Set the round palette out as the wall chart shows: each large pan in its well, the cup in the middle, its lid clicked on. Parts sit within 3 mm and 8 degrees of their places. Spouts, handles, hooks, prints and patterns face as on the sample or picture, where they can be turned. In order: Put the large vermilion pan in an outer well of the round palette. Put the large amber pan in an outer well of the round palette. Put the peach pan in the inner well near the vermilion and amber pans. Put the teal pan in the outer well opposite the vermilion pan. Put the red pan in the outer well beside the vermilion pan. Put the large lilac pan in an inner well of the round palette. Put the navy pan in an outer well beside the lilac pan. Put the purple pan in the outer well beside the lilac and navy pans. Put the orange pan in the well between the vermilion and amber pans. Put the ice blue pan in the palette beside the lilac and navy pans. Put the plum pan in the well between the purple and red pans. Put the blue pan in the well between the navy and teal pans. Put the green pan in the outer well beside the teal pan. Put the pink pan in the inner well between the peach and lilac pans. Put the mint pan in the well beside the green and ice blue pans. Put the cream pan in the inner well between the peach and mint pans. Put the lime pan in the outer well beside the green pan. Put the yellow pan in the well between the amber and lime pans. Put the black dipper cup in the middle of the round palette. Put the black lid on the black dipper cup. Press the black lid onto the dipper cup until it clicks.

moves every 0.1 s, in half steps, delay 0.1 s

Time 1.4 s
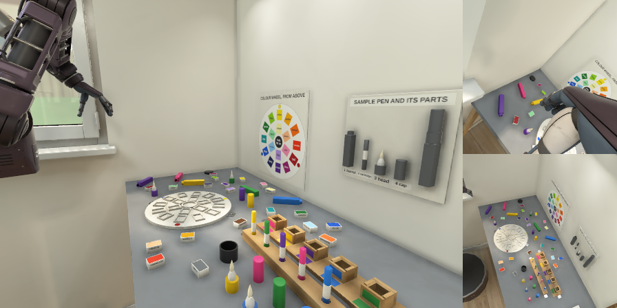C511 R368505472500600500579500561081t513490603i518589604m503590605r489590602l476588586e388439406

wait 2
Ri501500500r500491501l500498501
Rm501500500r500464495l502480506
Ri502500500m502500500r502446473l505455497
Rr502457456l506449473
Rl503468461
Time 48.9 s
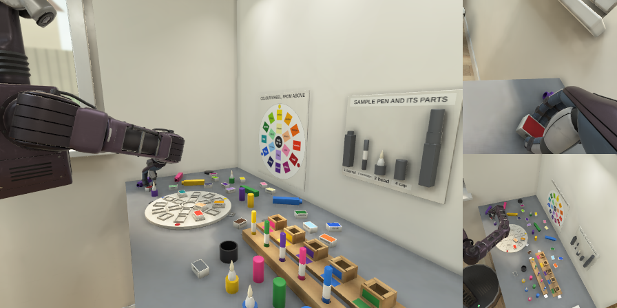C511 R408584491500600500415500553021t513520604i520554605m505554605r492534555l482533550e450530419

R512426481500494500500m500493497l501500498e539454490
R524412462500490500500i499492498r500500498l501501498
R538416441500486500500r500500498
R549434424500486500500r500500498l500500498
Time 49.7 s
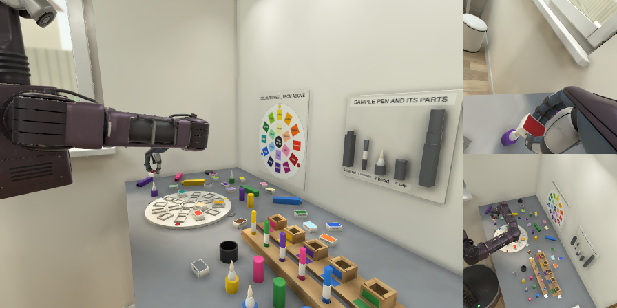C511 R422562469500600501408500539019t513522604i520554605m505554605r492534550l482533545e476518401

R564500402498484500500r500501498l500501499
R564502402498484500500
R564502402498484500500e545498406
R564506402498482500500
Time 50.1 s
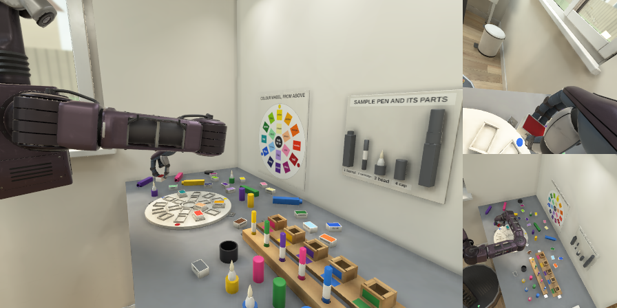C511 R435562450500600501405500530019t513522604i520554605m505554605r492534548l482534544e486519383

R563510404498482500500
R563520404498484500500
R563528404498484500500e519492405
R559538409500484500500e512492413
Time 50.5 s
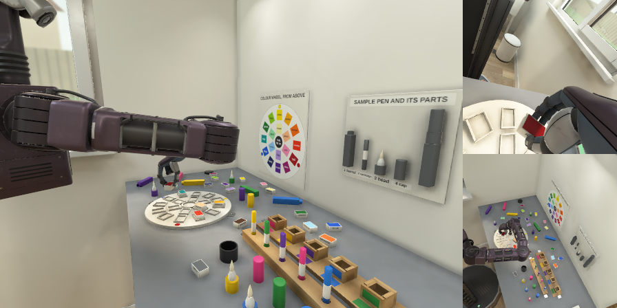C511 R448565431500600500402500519019t513522604i520553605m505554605r492534548l482534543e491519364

R552550421500484500500e505502426
R538554439498488500500e501512448
R522546464498492500500
R507532485498494500500
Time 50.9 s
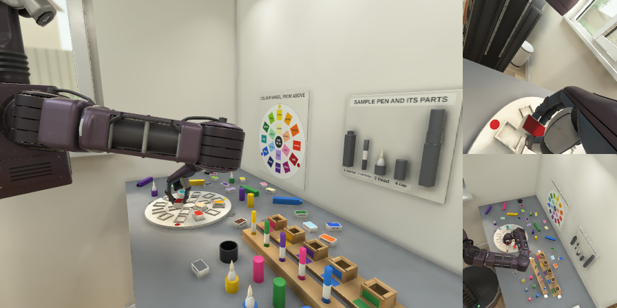C511 R458574417500600500400500510019t513522604i520553605m505554605r492534548l482534543e492520353

hold
R498504500t502515496m499493498r500501499l500501499
hold
hold
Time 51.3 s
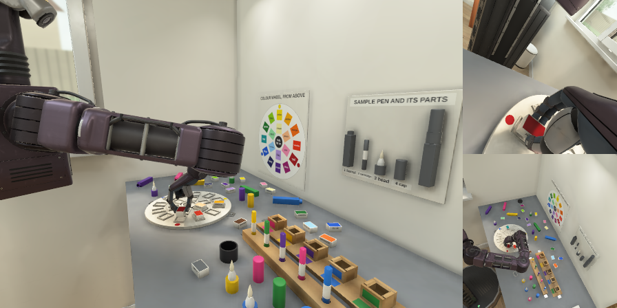C511 R458577416500600500400500508019t513522604i520554605m505554605r492535547l482535543e492521353

R496502502498502498500
R494504503496502498500
R493506505494502497500
R494508503494502499500
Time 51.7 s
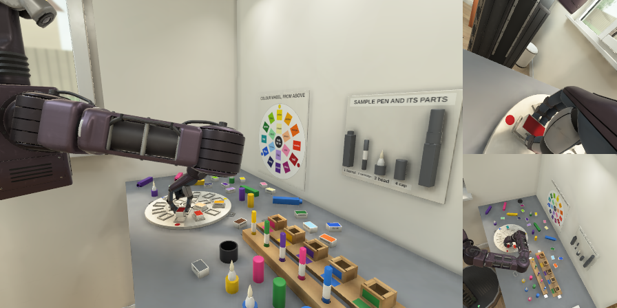C511 R458577416501600499400501508019t513522604i520554605m505554605r492535547l482535543e492521354

R496510502
R496512500
R498512500
R498510500
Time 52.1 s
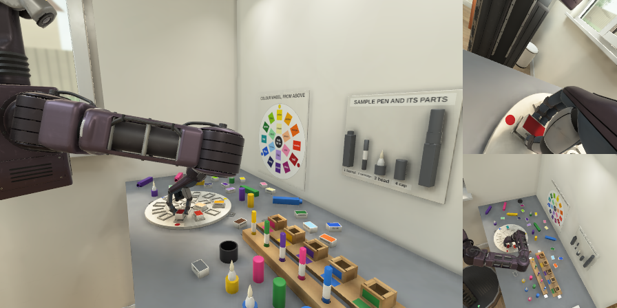C511 R457579416501600496400501509019t513522604i520554605m505554605r492535547l482535543e491522355

R498508502
R498506502t501511497i499494498m500495498r500501500
Rt500504499i500498499m500498499r500501500
R498502500t500499500i500501500m500501500r500499500
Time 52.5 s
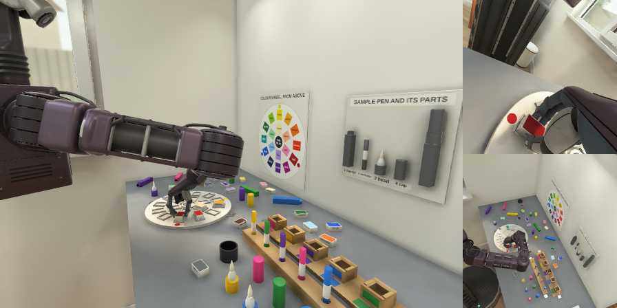C511 R457581416501600496400501509020t513522604i520554605m505554605r492536547l482535543e491523356

R498502500t500497500i500503500m500503500r500499500
Rt500495500i500505500m500505500
Rt500492500i500509500m500511500r500499503l500499503
Rt500496500i500507500m500512500
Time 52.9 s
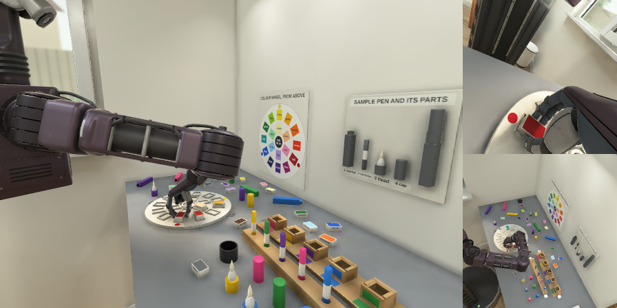C511 R457582416501600496400501509027t513518604i520558605m505557605r492535547l482535543e491523356

Rm500506500r500499506l501498505
R498490502t500503500i500499500m500498500l500500503
R500476502l500500502
R508462517502504498500r500500502l500500501
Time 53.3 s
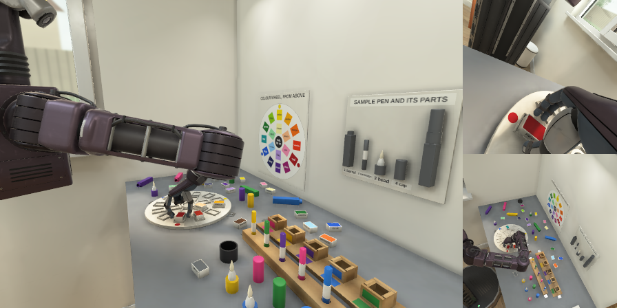C511 R457581416501600496400501509037t513515604i520563605m505565605r492534553l482533547e491523356

R524454542506514499500r500500502l501499502
R540458570510524499500
R550470587512532499500m501500500l500500501
R552484591514536497500l500500501e498490540
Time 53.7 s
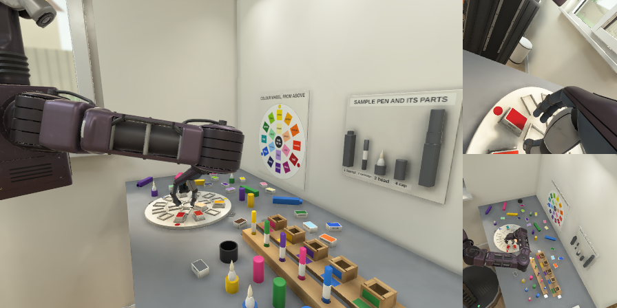C511 R462574424501600500402501517032t513517604i520562605m505562605r492534555l482533549e492520358

R553492593515538495500e496494540
R553496593515538493500e494498544
R553500595515540491500
R553500595515540489500
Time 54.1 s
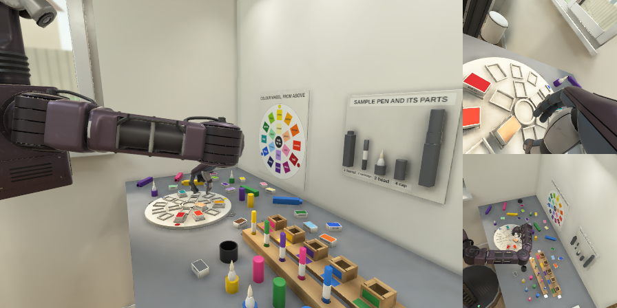C511 R473571442504600508409500541032t513517604i520562605m506562605r492534555l482533550e491520366

R553502597515540489500
R553500597515538489500
R553500595515538489500e480500562
R553504593513538487500e475496568
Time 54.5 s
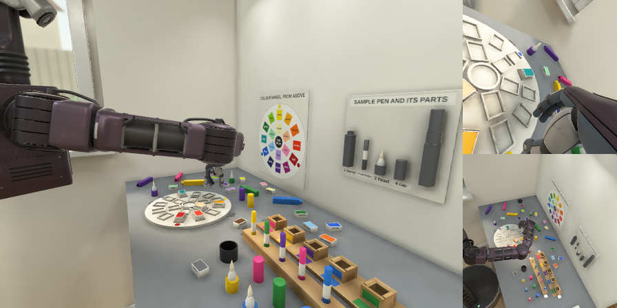C511 R484571461513598515423500563032t513517604i520562605m506562605r492534555l482533550e488521377

R550508589511538487500
R541514576509532487500
R525520551507524491500
R512520525505514494500
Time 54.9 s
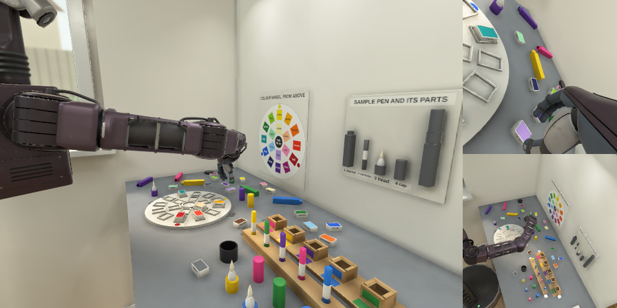C511 R494573478524596517440500580032t513517604i520562605m506562605r492534555l482533550e482521390

hold
R500502502
R498500500500500498500
hold
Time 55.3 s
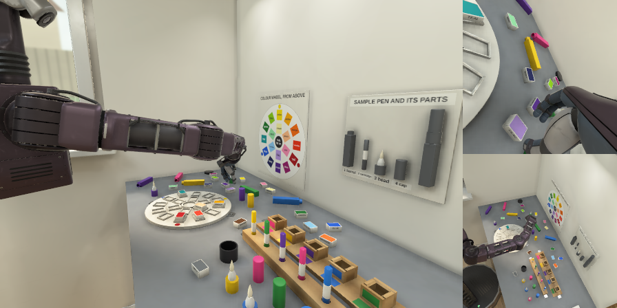C511 R496575481527595518445500584032t513517604i520562605m506562605r492534555l482533550e480522393

hold
R496508502
R494518501500502500500
R492528501
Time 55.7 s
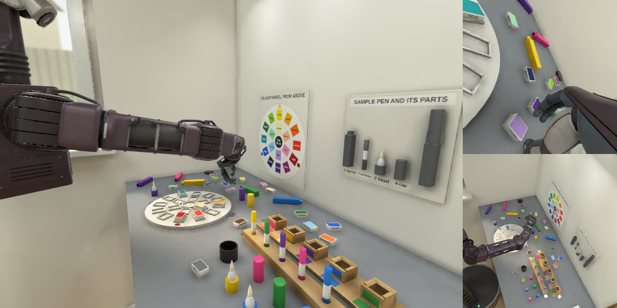C511 R496577482527595518445500584032t513517604i520562605m506562605r492534555l482533550e480523394

R494530501
R496528502500502498500
R496524500t500504500i500495500m500495500
R496516500
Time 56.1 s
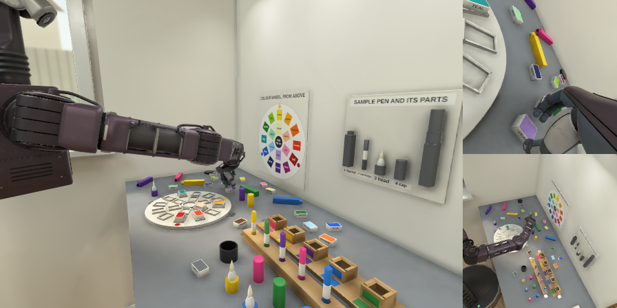C511 R496583482528595517447500585032t513517604i520561605m506562605r492534555l482533550e479527394

Rt500504500i500495500m500495500
R498502500t500504500i500494500m500495500
Ri500495500m500495500
Rt500499500i500499500m500495500
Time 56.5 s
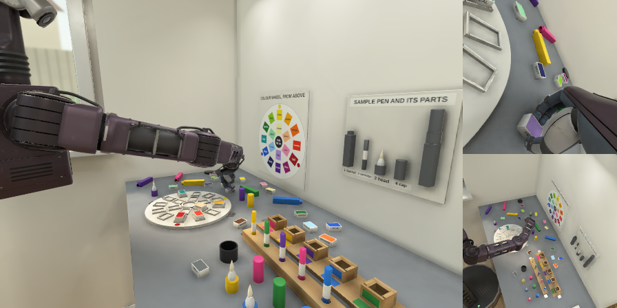C511 R495584482528594517447500585022t513521604i520556606m506556605r492534555l482533550e478527395

Rt500505499i499498499m499499499
Rt501512497i499495498m499497498r500500498l500500498
R496492500t502517496i499493498m499496498
R496476500t502515496m500495498r500500497l501500498
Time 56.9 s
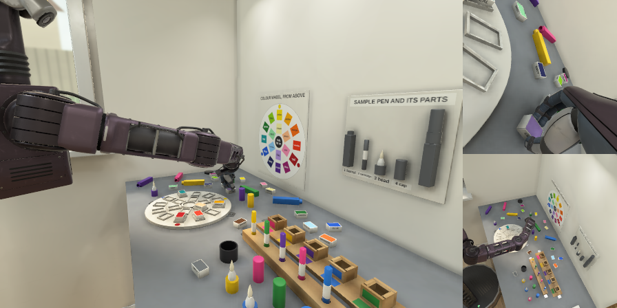C511 R496584482528594517447500585020t512522604i520554605m505555605r492534554l482533549e478527394

R485456489t502515496i499492498m500494498l501500498
R467438469502502500500t501514496r500500498e541452450
R445438447502504500500i499491497r499500498l500500498
R428448429500504502500
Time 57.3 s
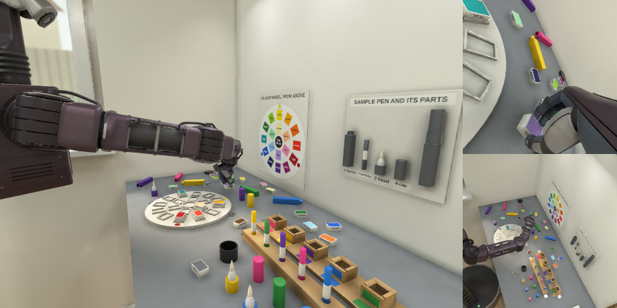C511 R493577480528594517447500585019t513523604i520554605m505555605r492534552l483533547e482522390

R417464422498506502500r500500498l500500498
R413474417
R411484417500506500500i498492498r500501498l500500498
R412492415500506500500
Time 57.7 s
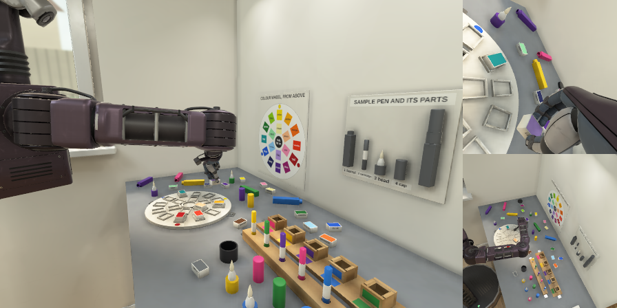C511 R476569463529594516450500587019t512522604i520554605m505555605r492533549l482533545e490513372

R411498417500506502500
R409504417500506502500e506514456
R413516419498506500500t502514496r500501499l500501499e503520468
R419530424498506500500
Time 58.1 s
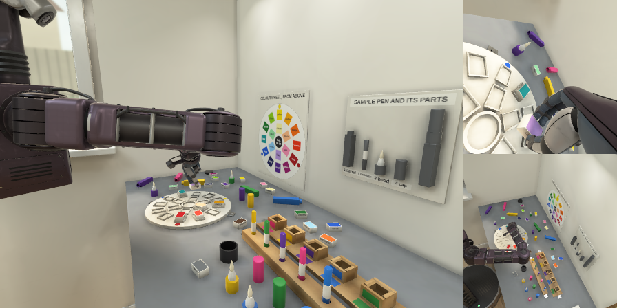C511 R459569447529594516454499589019t512522604i520554606m505555605r492534548l482533544e492516363

R437536440
R459536462500502502500
R480528482500502500500r500501499l500501500
hold
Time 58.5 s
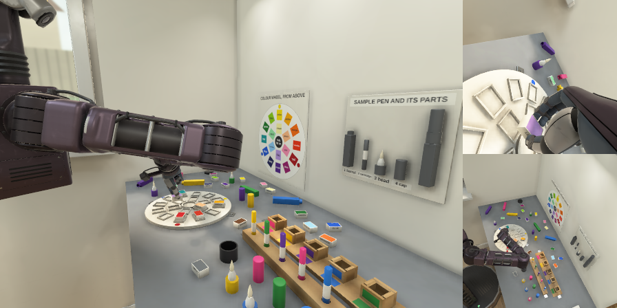C511 R449575436529595515457499590019t512522604i520554606m505555605r492535548l482534543e491523360

R496504502498500500500
R498500502
hold
hold
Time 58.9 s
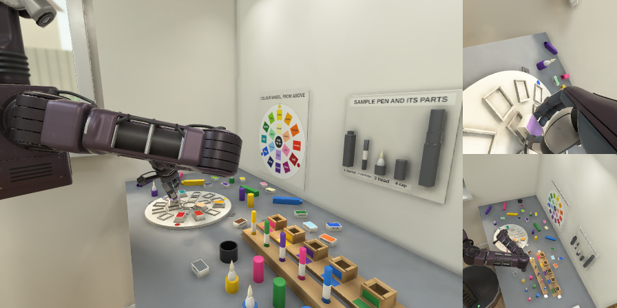C511 R448577436529595514457500590019t512522604i520554606m505555605r492536547l482535543e491524361

R498506502502500500500
R496512504
R494516503502500500500
R494514501
